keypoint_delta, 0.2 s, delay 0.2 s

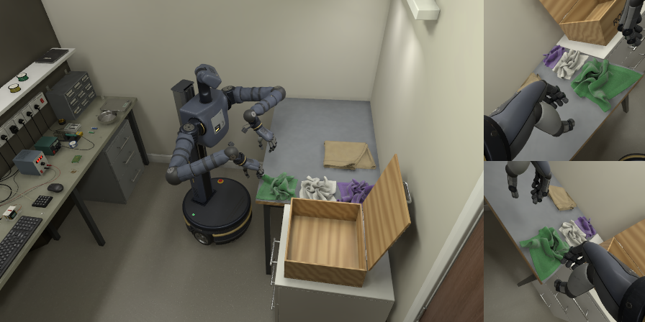R -28 1340 1381, 0 100 0, 97 0 24, 36, tips 15 22 124, 21 73 125, 4 72 125, -13 73 122, -27 75 109. L 53 1340 1591, 0 100 0, -88 0 48, 37, tips 15 -21 124, 21 -72 126, 4 -73 125, -12 -73 121, -28 -75 109. Base. Camera 1517, -4 67 74, 100 7 0

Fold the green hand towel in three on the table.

R516545499505499487495499512t500499500i500500500m500500500r500500500l500500500 L499544470503500495499500506t500500500i500500500m500500500r500500500l500500500 B500500500
